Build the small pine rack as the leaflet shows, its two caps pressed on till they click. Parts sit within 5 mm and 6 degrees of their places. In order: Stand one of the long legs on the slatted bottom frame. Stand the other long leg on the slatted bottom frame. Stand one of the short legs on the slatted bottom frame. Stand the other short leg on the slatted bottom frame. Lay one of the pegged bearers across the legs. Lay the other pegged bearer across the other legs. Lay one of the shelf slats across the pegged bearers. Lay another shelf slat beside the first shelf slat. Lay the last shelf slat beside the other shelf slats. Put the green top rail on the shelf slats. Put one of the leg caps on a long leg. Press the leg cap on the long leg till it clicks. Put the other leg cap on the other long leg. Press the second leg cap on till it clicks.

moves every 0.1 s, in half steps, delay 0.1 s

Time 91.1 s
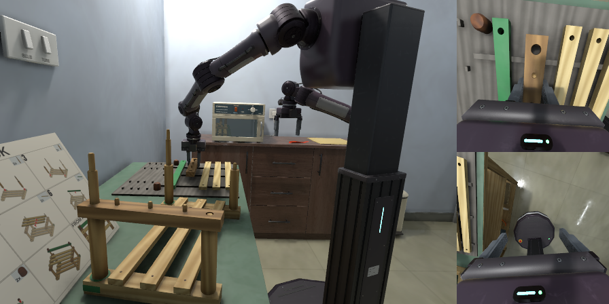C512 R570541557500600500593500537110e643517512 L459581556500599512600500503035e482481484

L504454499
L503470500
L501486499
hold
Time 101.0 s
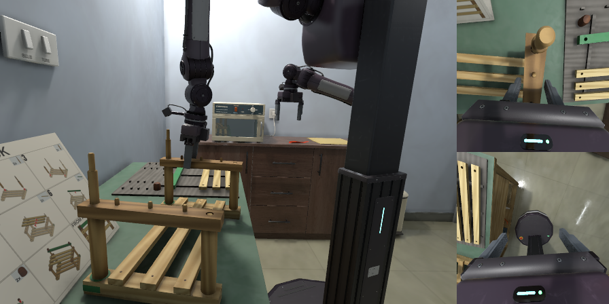C512 R570523557500600500593500537110e642499512 L470551443488599502514500599048e479408428

L503466500
L507458507500504500500e521468484
L511454517499510499493
L518456535499520499500
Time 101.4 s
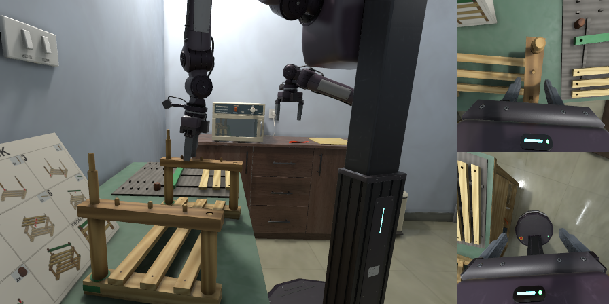C512 R570523557500600500593500537110e642499512 L471545444488599502516500599048e483402426

L525464551499528499500
L533478572497538497500
L538490586496548496500
L544506598496552496500
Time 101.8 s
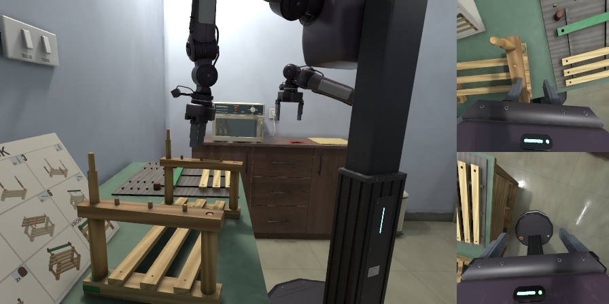C512 R570523557500600500593500537110e642499512 L475537455490599503536501593041e485397425

L547522600497552497500
L547536600497552497500
L544544598497552497500
L544548598497550497500
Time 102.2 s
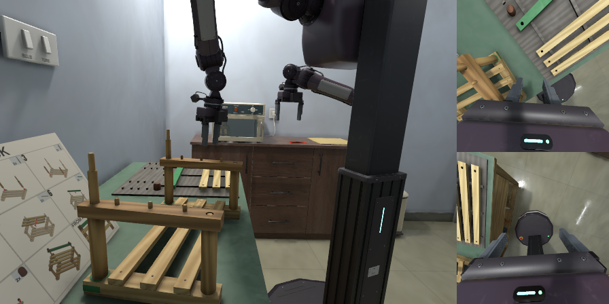C512 R570523557500600500593500537110e642499512 L485542477494600503570502572041e477411431

L544550598497550497500
L545552596497550497500
L544550595497550497500
L540542585497546497500e504584575
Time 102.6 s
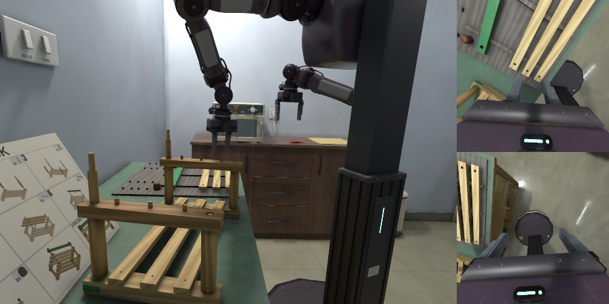C512 R570523557500600500593500537110e642499512 L493552496497600502590502544041e472436444

L535534572499542499500e509564571
L527524558499534499500
L521516541499524499500
L513506521500512500500
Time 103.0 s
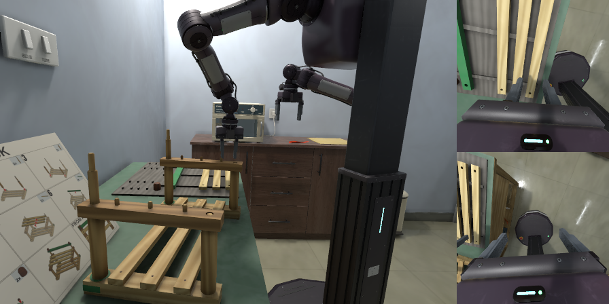C512 R570523557500600500593500537110e642499512 L501561514500600500599500511041e473451459

hold
L501498499
L501498499500500500500
hold
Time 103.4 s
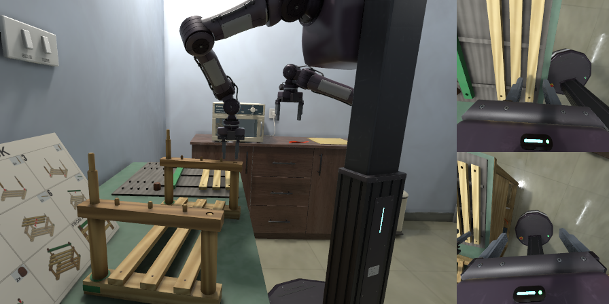C512 R570523557500600500593500537110e642499512 L502562518500600500600500503041e474453461

L503500500
L501506504
L501514510
L500528523
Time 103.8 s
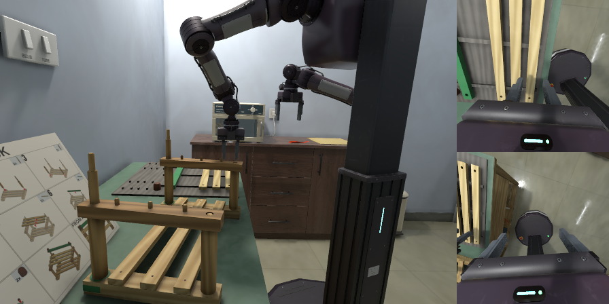C512 R570523557500600500593500537110e642499512 L502563519500600500600500503041e474454462

L500542534
L499552541
L500554542
L500550540
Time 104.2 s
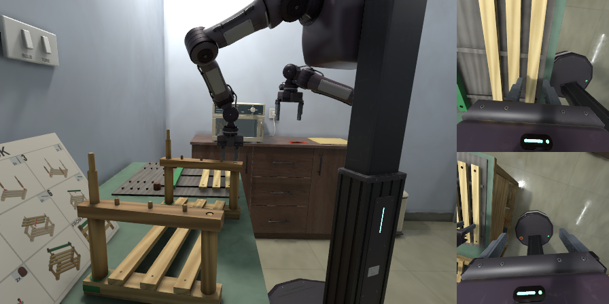C512 R570523557500600500593500537110e642499512 L502572526500600500600500503041e477460469

L500544534
L501536527
L503528520
L500520514
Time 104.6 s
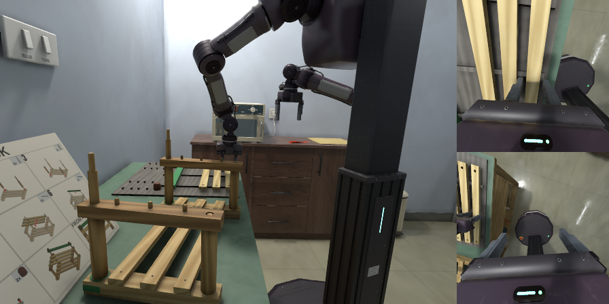C512 R570523557500600500593500537110e642499512 L501583533500600500600500503041e483467477

L501512510
hold
L501500499
hold
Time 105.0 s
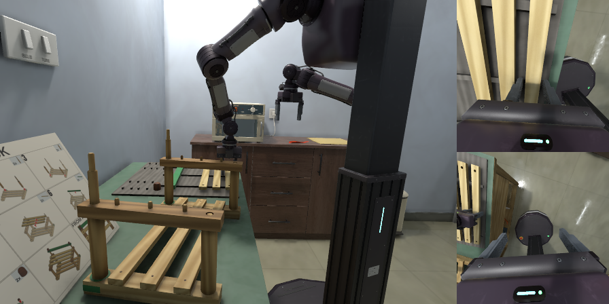C512 R570523557500600500593500537110e642499512 L501586536500600500600500503041e485469480

hold
L503498500500502500460
hold
hold
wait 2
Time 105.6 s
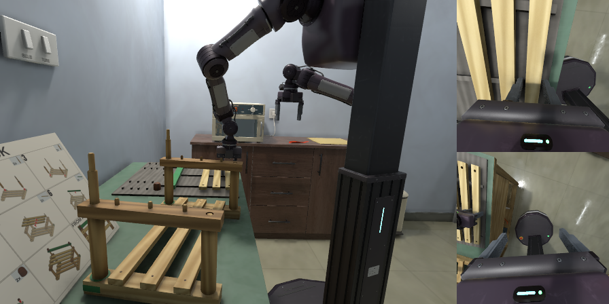C512 R570523557500600500593500537110e642499512 L501586536500600500600500502041e485469480

hold
hold
hold
hold
hold
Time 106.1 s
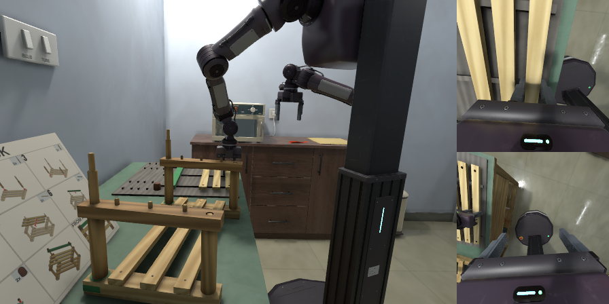C512 R570523557500600500593500537110e642499512 L501586536500600500600500502029e485469480

L501496499
L501492499
L501484499
L501472499
L501462499
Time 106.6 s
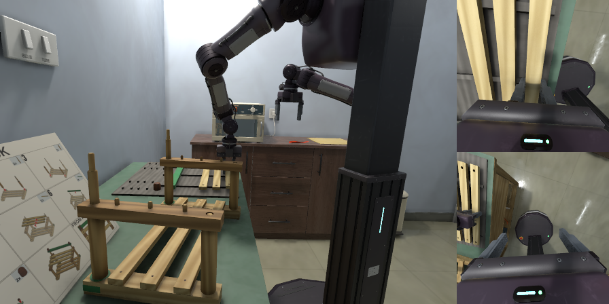C512 R570523557500600500593500537110e642499512 L501584536500600500600500502029e484468479

L506446497
L510430493
L514418483
L516412470500502500500
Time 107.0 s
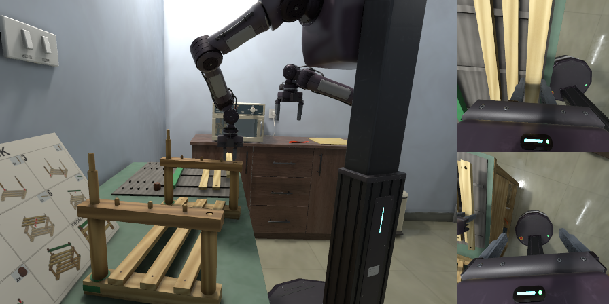C512 R570523557500600500593500537110e642499512 L502573535500600500600500502029e480463476

L517408455500504500500
L516406439499504501500
L508410424499504501500
L500420409499504499500
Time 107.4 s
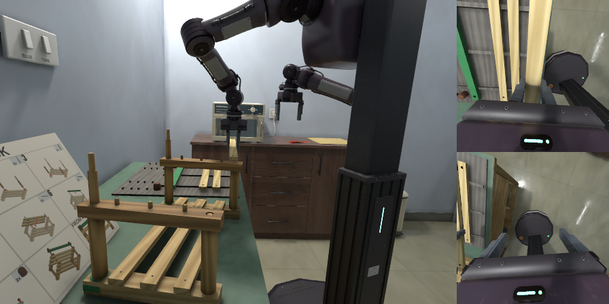C512 R570523557500600500593500537110e642499512 L505551524499600501600501500029e474453466

L493434397499504499500
L486446390499504499500
L482458385499504499500
L476466383
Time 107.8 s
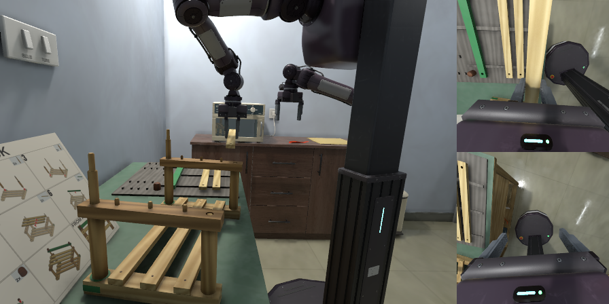C512 R570523557500600500593500537110e642499512 L502537501500600500600500496029e471435446

L473474383500504500500
L469480381e548386432
L465484383500502500500e554396446
L462488383500502500500e554410460
